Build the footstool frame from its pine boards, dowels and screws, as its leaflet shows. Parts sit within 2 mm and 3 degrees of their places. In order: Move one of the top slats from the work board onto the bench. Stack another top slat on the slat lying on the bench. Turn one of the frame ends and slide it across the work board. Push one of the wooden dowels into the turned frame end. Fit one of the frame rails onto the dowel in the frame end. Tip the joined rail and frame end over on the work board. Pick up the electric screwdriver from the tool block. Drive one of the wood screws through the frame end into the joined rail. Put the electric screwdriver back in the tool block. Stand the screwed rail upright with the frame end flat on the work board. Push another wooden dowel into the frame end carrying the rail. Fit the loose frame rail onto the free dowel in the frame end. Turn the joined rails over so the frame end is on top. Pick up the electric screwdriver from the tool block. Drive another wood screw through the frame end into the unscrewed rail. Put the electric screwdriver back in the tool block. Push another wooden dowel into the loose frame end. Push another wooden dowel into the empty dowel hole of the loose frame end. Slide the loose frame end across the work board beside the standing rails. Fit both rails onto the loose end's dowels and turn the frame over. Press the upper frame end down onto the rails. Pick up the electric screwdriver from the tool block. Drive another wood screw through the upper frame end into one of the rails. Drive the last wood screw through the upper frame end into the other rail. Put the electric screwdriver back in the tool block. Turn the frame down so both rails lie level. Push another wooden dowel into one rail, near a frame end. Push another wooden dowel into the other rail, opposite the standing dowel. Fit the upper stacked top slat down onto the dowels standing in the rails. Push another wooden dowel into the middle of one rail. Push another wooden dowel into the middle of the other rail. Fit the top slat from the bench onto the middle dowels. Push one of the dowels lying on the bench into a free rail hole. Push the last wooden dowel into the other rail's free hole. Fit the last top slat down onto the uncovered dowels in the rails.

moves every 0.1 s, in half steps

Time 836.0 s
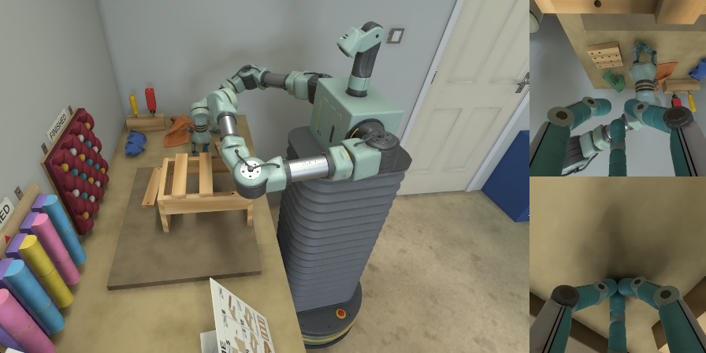C539 R439722557500600499592500539004t500489646i509505645m491505645e493632590 L469650509488572568421535450018t500517646i515492646m485492646e503631408

Rt500492502i508505502m492505502
Rt500495501m493504501
Rt500496501m496502501
Ri503502501
Rt500497500
hold
Rt500499500
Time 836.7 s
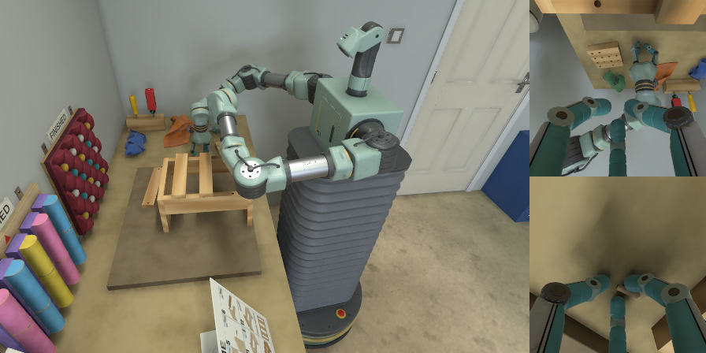C539 R439722557500600499592500539021t500481646i515509646m484509647e493632590 L469650509488572568421535450018t500517646i515492646m485492646e503631408

R504494499t500501500
R504488499
R504474499m501500500
R502460499i499500500m501500500
R503450498
R503446498
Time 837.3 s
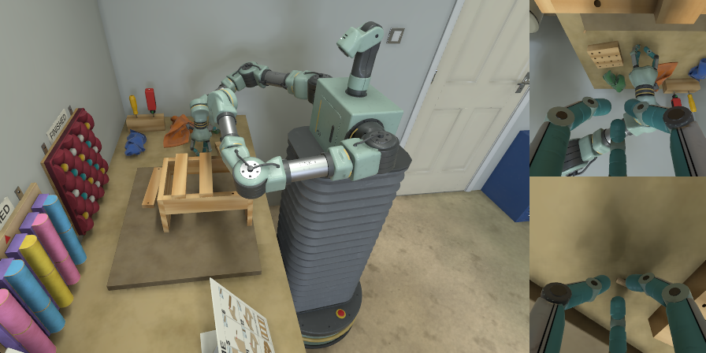C539 R439717557500600499592500539020t500482646i516510647m485509647e494629591 L469650509488572568421535450018t500517646i515492646m485492646e503631408

R503450498
R502460499
R503476498
hold
hold
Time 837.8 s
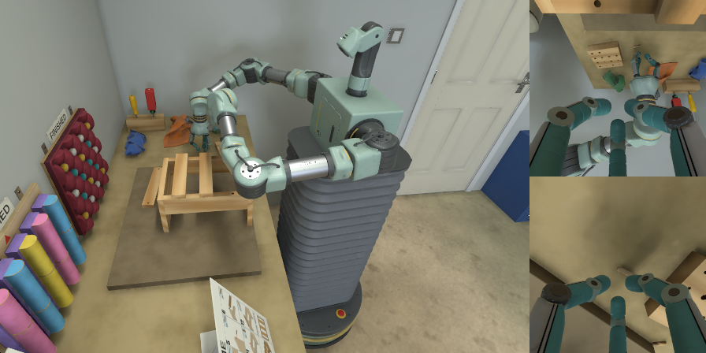C539 R439710557500600499592500539020t500482646i516509647m485509647e495625593 L468650509488572568421535450018t500517646i515492646m485492646e503631408

hold
Rt500497501i503501501m497501501
Rt500482506i516509505m484509505
Rt500462506i536520505m464521505
R503496500t500449501i548527500m452528500
Rt500454495i542524495m458524495
Rt500470494
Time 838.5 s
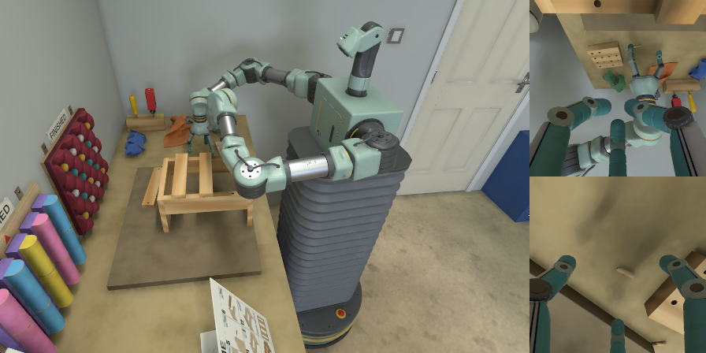C539 R439710557500600499592500539121t500432651i560534651m441534651e495625593 L469650509488572568421535450018t500517646i515492646m485492646e503631408

Rt500486496
Rt500495498
hold
Rt500501500i499500500m501500500
Rt500513500i492496500m508495500
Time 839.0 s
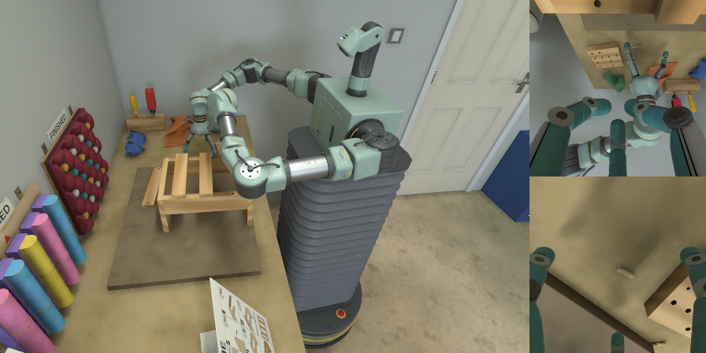C539 R439710557500600499592500539142t500418647i571541647m430541647e495625593 L469650509488572568421535450018t500517646i515492646m485492646e503631408

Ri490494500m510494500
Rt500511500i491495500m510494500
Rt500507499i491495499m509495499
Rt500505500i491495500m510495500
Rt500505500i491495500m510494500
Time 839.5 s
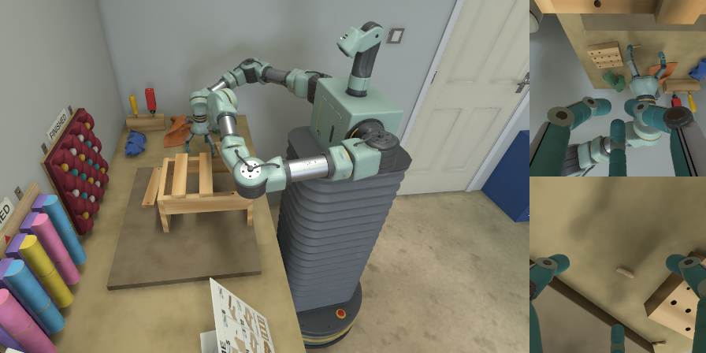C539 R439710557500600499592500539113t500434647i556532647m445532647e495625593 L469650509488572568421535450018t500517646i515492646m485492646e503631408

Rt500505500i490494500m511494500
Rt500507500i491494500m510494500
Rt500508500i491495500m510494500
Rt500508500i490494500m510494497
Rt500508500i490494496m510494493
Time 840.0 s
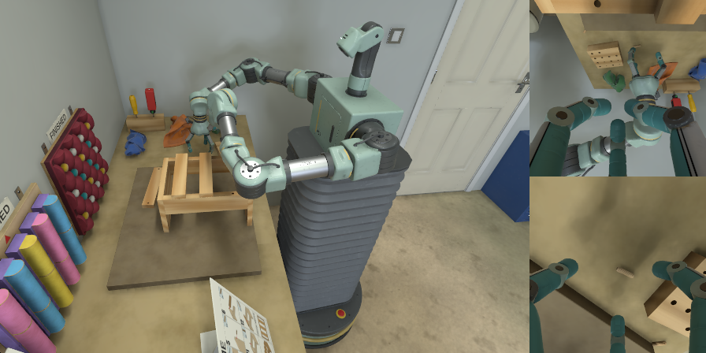C539 R439710557500600499592500539085t500444647i543525647m460523646e495625593 L469650509488572568421535450018t500517646i515492646m485492646e503631408

Rt500508500i490494493m510494490
Rt500508500i490494489m511494489
Rt500511495i490494489m510494492
Rt500512491i490495492m510495495
Rt500512489i491495496m508495498
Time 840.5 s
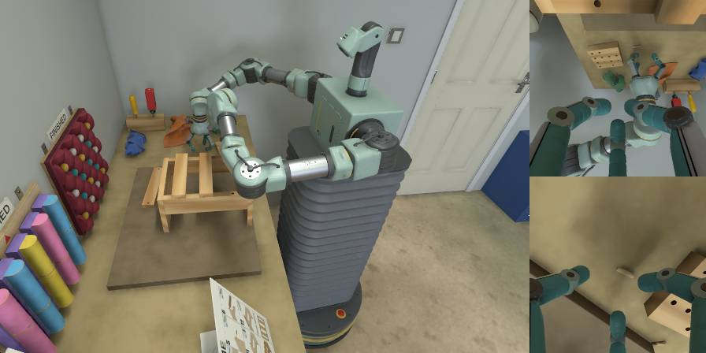C539 R439710557500600499592500539050t500459643i527515634m476514633e495625593 L469650509488572568421535450018t500517646i515492646m485492646e503631408

Rt500512490i492496499
Rt500510494i495497500m504497500
Rt500508497i495497500m504498500
Rt500506499i495497500m504498500
Rt500505500
